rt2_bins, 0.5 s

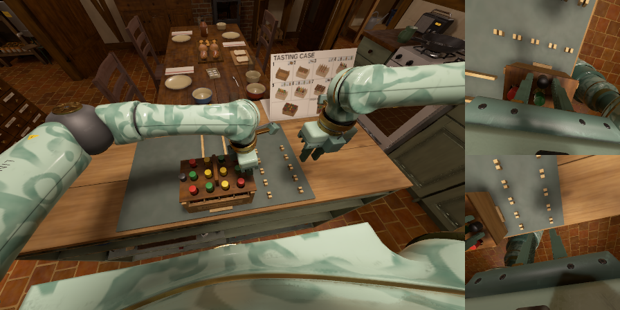R 327 -274 200, -1 1 -100, 0 -100 -1, 27. L 358 -103 140, 1 -18 -98, -100 0 -1, 36. Base. Camera 111 -12 571, 57 -9 -82, -16 -99 0

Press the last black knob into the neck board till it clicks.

0 128 128 128 128 128 128 192 129 136 171 130 129 128 172 128 128 128
